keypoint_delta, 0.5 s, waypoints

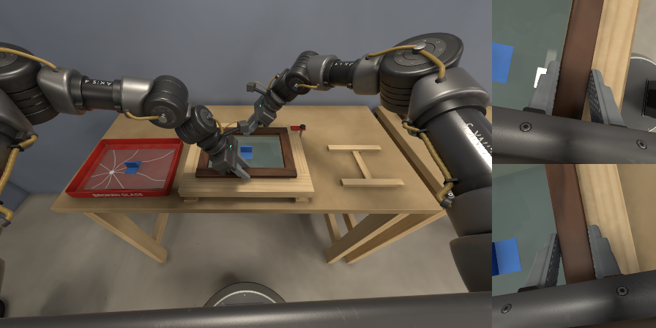R 4 447 544, -59 81 0, 0 0 100, 31. L -2 446 346, 55 83 0, 0 0 -100, 31. Base. Head -2 50. Camera 519, 0 77 64, 100 0 0

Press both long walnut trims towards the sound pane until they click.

R496515500501499531500499469 L503514500501501531501501468 B500500500 E500500
